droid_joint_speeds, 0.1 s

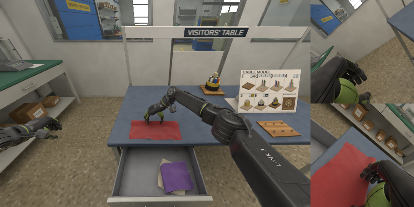R joints 82 7 -87 38 117 -66 -67, 603 5 837, 1 0 -100, 1 100 0, 64, tips 15 7 124, 21 86 126, 4 87 125, -12 87 122, -27 88 110. L joints 72 98 -81 120 44 -40 56, 455 457 918, 30 5 -95, -94 -16 -30, 25, tips 15 -27 124, 21 -67 125, 4 -67 125, -13 -68 121, -27 -70 109. Torso joints 351. Base. Head 0 36. Camera 110 3 1336, 81 0 -59, 0 -100 0

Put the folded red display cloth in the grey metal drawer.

[-0.04, 0.03, 0.00, 0.06, -0.02, 0.04, 0.01, 0.33, 0.000, 0.000, 0.000, 0.000, 0.000, 0.000, 0.000, 0.000, 0.000, 0.000, 0.000, 0.000, 0.000, 0.000, 0.000, 0.00, 0.00, 0.00, 0.00, 0.00, 0.00, 0.00, 0.74, 0.000, 0.000, 0.000, 0.000, 0.000, 0.000, 0.000, 0.000, 0.000, 0.000, 0.000, 0.000, 0.000, 0.000, 0.000, 0.000, 0.000, 0.000, 0.00, 0.00, 0.00]
